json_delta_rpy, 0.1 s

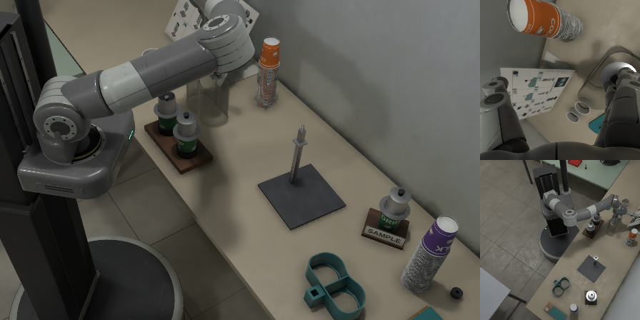R 340 594 261, 22 45 -86, -37 -78 -50, 152, tips 0 -108 167, 30 110 169, 0 95 175, -30 108 169. Base. Camera 530 -823 1217, -6 69 -73, 99 15 6

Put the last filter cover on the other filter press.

{"arm": {"position": {"x": -3.9, "y": -3.1, "z": 1.5}, "rotation": {"roll": 0.2, "pitch": -0.1, "yaw": 0.0}}}
